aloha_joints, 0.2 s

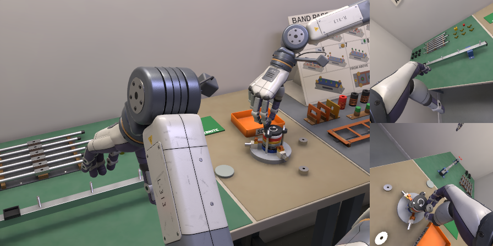R joints 117 37 -128 96 -35 43 121, 534 -98 96, 0 0 -100, 5 100 0, 20, tips 15 28 124, 24 63 125, 6 63 126, -10 40 66, -21 39 60. L joints 22 77 18 116 80 -97 21, 438 446 241, 0 0 -100, -100 0 0, 96, tips 15 12 123, 21 -106 124, 4 -106 125, -13 -107 122, -28 -104 102. Torso joints 633. Base. Camera -7 771 665, 61 -62 -50, -72 -70 -1
[0.377, 1.352, 0.310, 2.017, 1.395, -1.692, 0.373, 1.00, 0.015, 0.012, 0.123, 0.021, -0.106, 0.124, 0.004, -0.106, 0.125, -0.013, -0.107, 0.122, -0.028, -0.104, 0.102, 2.045, 0.637, -2.230, 1.668, -0.617, 0.755, 2.113, 0.21, 0.015, 0.028, 0.124, 0.024, 0.063, 0.125, 0.006, 0.063, 0.126, -0.010, 0.040, 0.066, -0.021, 0.039, 0.060, 0.633, 0.000, 0.000, 0.000]

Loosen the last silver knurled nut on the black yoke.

[0.376, 1.351, 0.311, 2.017, 1.394, -1.692, 0.372, 1.00, 0.015, 0.012, 0.123, 0.021, -0.106, 0.124, 0.004, -0.106, 0.125, -0.013, -0.107, 0.122, -0.028, -0.104, 0.102, 1.967, 0.615, -2.140, 1.567, -0.589, 0.938, 1.904, 0.03, 0.016, 0.041, 0.121, 0.023, 0.059, 0.124, 0.006, 0.057, 0.124, -0.010, 0.040, 0.063, -0.021, 0.039, 0.058, 0.633, 0.000, 0.000, 0.000]
